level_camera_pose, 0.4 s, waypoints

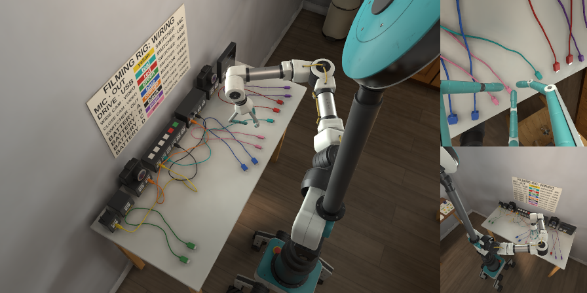R 166 1298 943, 35 93 6, 92 -36 17, 24, tips 0 -29 167, 11 7 200, -11 7 199. Base. Camera 1367, 0 85 53, 100 0 0
R541824486535593506592464517024t500500500i500500500m500500500 B500500500

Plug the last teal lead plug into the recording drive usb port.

R556828495537593492591462482024i501500500m499500501
